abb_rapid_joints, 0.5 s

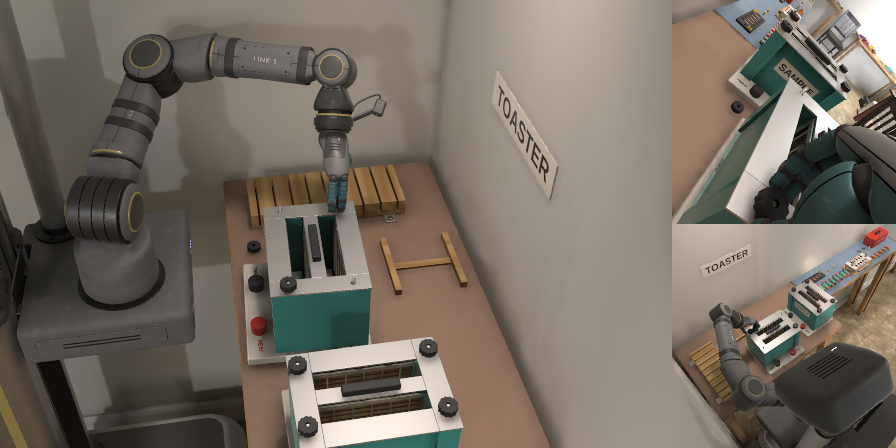R joints 107 -59 86 95 23 84 81, 443 -2 170, 0 1 -100, -23 -97 -1, 24, tips 13 21 104, 18 58 106, 3 57 105. Torso joints 530. Base. Camera 256 -1022 1009, 13 75 -65, 99 -17 0
MoveAbsJ [107.5,-58.9,85.8,95.1,22.6,84.3,80.6], vmax, fine, tool0;
g_MoveTo 24.2;
Set_thumb [12.7,20.6,103.9];
Set_index [17.5,58.1,105.6];
Set_middle [3.2,56.7,104.9];
Set_torso [530.1];
Set_base [0.0,0.0,0.0];

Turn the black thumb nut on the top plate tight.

MoveAbsJ [72.1,-30.0,67.2,123.5,13.4,36.8,25.0], vmax, fine, tool0;
g_MoveTo 33.1;
Set_thumb [12.8,16.4,103.9];
Set_index [17.7,62.7,105.5];
Set_middle [3.2,61.7,104.9];
Set_base [-0.1,0.0,0.0];
